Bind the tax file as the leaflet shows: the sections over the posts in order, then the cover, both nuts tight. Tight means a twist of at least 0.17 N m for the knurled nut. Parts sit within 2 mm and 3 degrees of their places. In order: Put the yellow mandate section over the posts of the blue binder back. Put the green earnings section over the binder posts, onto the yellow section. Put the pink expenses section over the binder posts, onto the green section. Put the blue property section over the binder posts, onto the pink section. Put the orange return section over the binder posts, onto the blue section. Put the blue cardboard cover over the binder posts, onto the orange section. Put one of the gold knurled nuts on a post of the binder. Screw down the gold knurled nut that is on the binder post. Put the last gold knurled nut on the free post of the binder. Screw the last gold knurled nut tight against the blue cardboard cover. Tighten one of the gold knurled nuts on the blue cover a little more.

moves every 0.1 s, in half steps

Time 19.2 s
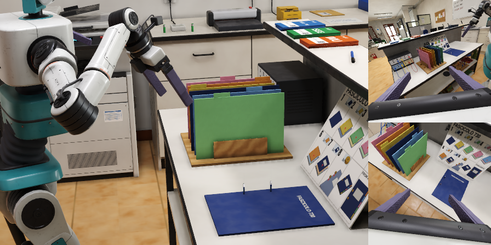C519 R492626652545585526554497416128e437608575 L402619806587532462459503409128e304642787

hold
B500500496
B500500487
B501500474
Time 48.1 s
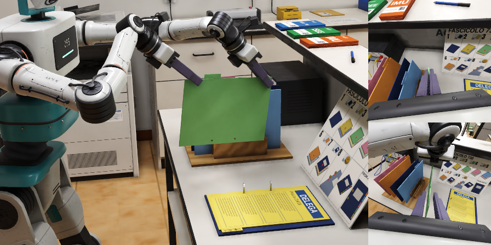C519 R509624683567567532540504408024e446609596 L564634708557577528540504408004e473596741

R523522511
R512512504
R504506501
R502502499
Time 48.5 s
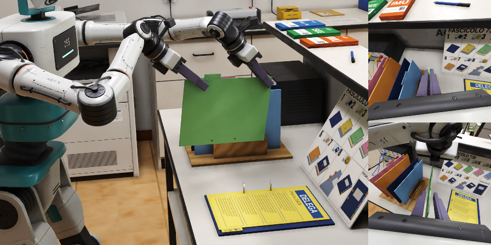C519 R513627685567567532540504408024e447611597 L564634708557577528540504408004e473596741

hold
R500498500499500498476
hold
hold
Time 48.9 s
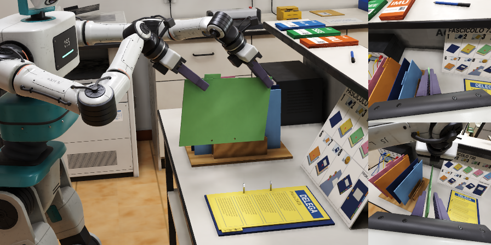C519 R513627685568566532540503408024e447611597 L564634708557577528540504408004e473596741

hold
hold
hold
L500500500500500500520
hold
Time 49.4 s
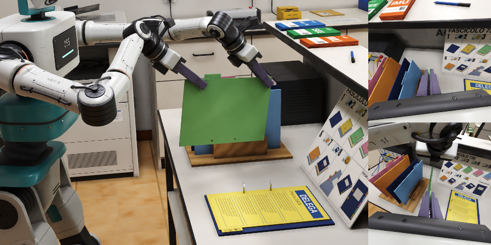C519 R513627685568566532540503408004e447611597 L564634708557577528540503408004e473596741

hold
hold
hold
hold
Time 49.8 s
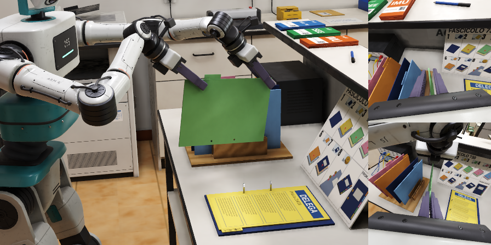C519 R513627685567567532540503408004e447611597 L564634708557577528540504408024e473596741

L497498499
L495490497
L491476497
L483456493
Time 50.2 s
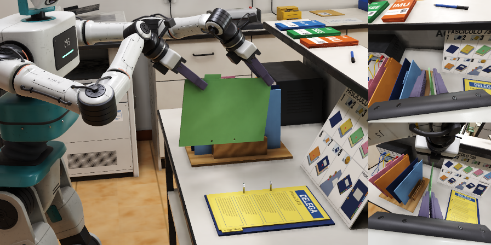C519 R513627685567567532540503408004e447611597 L563631707557577528540504408024e473595742

L475438494501502497500
L476436510504504492500
R501500497502502499500 L484442535506504487500e504478562
R505506490507502502500 L494460565511508482500e503486592
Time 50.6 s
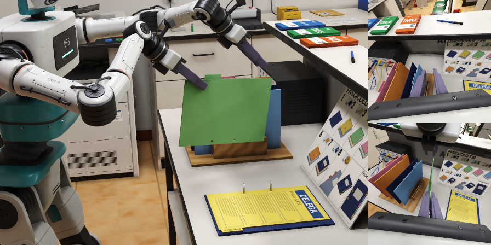C519 R513627685567567532539505408004e447611597 L559617711564571528537504407024e474589749

R510514480511502503500 L502478590513512477500e498504614
R517524463518504504500 L506494601513514477500e486516625
R525532448525506506500 L504504602512518479500
R530538437532506508500e440536446 L498516597506522487500
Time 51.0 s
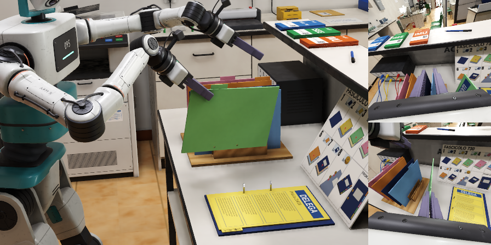C519 R518634675565564542536522409004e440618589 L559617733579556525525507404024e471592777

R533542432535506510500 L491530594501526497500
R534544430535508510500 L486544591496530508500
R532546431533510510500 L483552588494534515500
R531544427533510510500 L482550586495534516500e421524593
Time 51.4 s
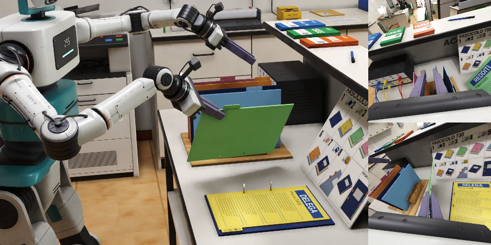C519 R525644660562557555529549418004e427625580 L556626753579562505502505400024e456597804

R526544426534510508500 L481548582494532515500
R521546424533512506500 L482544573494530513500
R515550424533512506500 L485534562495526510500
R512550422535512505500 L489524544498516507500
